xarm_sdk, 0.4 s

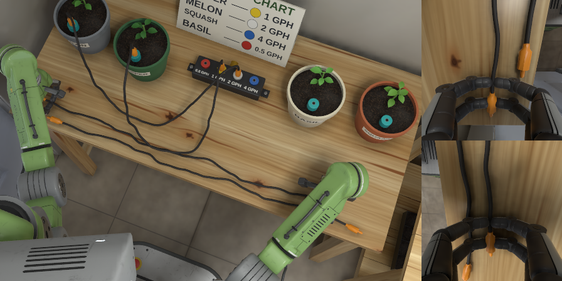R 460 -362 800, 0 0 -100, 100 8 0, 1, tips 19 -10 130, 18 6 130, -18 9 128, -18 -14 129. L 455 452 798, 0 0 -100, -100 2 0, 0, tips 18 9 129, 18 -7 129, -18 -11 128, -18 12 129. Base. Camera 102 -175 2226, 27 10 -96, 36 -93 0
right.set_servo_cartesian([460.3, -362.0, 799.5, -179.8, 0.0, 94.6])
right.set_gripper_position(3)
right.move_thumb(18.9, -10.4, 129.9)
right.move_index(18.4, 6.1, 129.7)
right.move_middle(-18.4, 9.5, 128.2)
right.move_ring(-18.4, -14.2, 129.3)
left.set_servo_cartesian([455.3, 452.1, 798.5, -179.9, 0.1, -91.3])
left.set_gripper_position(2)
left.move_thumb(18.1, 9.1, 129.3)
left.move_index(18.4, -7.2, 129.2)
left.move_middle(-18.4, -11.4, 128.2)
left.move_ring(-18.4, 12.4, 128.8)
base.move(0.0, 0.0, 0.0)

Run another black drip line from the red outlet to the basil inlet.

right.set_servo_cartesian([460.7, -361.5, 835.6, -186.5, 3.4, 94.5])
right.set_gripper_position(0)
right.move_thumb(18.6, 9.2, 115.6)
right.move_index(18.4, -22.5, 105.4)
right.move_middle(-18.4, -16.9, 107.7)
right.move_ring(-18.4, 14.8, 108.3)
left.set_servo_cartesian([455.4, 451.5, 835.4, -174.2, 4.4, -91.1])
left.set_gripper_position(0)
left.move_thumb(18.1, -9.9, 115.2)
left.move_index(18.4, 20.9, 106.0)
left.move_middle(-18.4, 15.3, 108.6)
left.move_ring(-18.4, -14.7, 108.5)
base.move(-0.1, -0.1, 0.0)
